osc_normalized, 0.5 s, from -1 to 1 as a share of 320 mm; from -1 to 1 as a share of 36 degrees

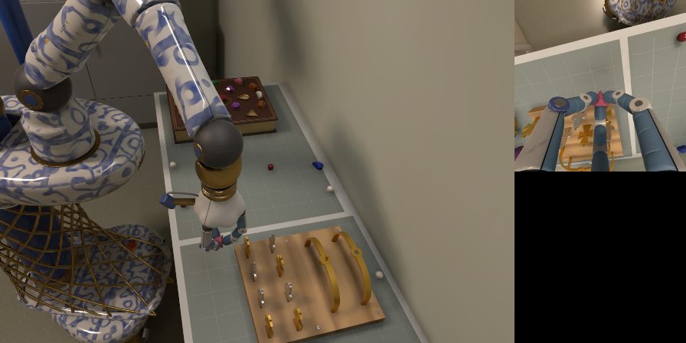R 480 -240 85, 1 0 -100, 39 92 0, 11, tips 0 -13 146, 12 7 147, -11 6 147. Base. Camera 545 -653 711, -1 70 -72, 99 8 7

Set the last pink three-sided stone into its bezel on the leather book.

[0.025, 0.407, 0.003, 0.009, -0.007, 0.210, 1.00, 0.000, 0.000, 0.000, 0.000, 0.000, 0.000, 0.000, 0.000, 0.000, 0.000, 0.000, 0.000]
